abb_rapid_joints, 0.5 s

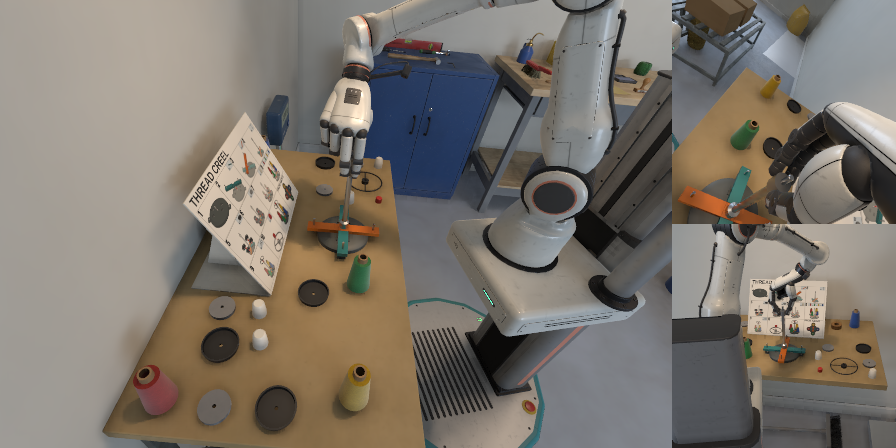R joints 45 13 106 5 98 -157, 439 -217 235, 1 1 -100, 34 94 2, 16, tips 22 47 176, 34 85 178, 9 84 178, -15 61 79, -31 60 72. Torso joints 508. Base. Camera 634 458 666, -18 -72 -66, -98 18 8
MoveAbsJ [45.3,12.7,105.7,4.6,97.6,-156.7], vmax, fine, tool0;
g_MoveTo 16.1;
Set_thumb [21.7,47.1,176.4];
Set_index [33.6,84.7,178.2];
Set_middle [9.0,84.2,177.8];
Set_ring [-14.7,61.1,79.2];
Set_little [-31.2,59.7,71.9];
Set_torso [508.1];
Set_base [0.0,0.0,0.0];

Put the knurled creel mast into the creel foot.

MoveAbsJ [48.3,0.5,120.6,23.7,72.3,-125.9], vmax, fine, tool0;
g_MoveTo 0.9;
Set_thumb [23.5,65.6,170.6];
Set_index [31.9,75.7,175.4];
Set_middle [8.0,73.2,172.8];
Set_ring [-15.1,61.6,78.8];
Set_little [-30.5,59.6,71.9];
Set_base [0.1,0.0,0.0];
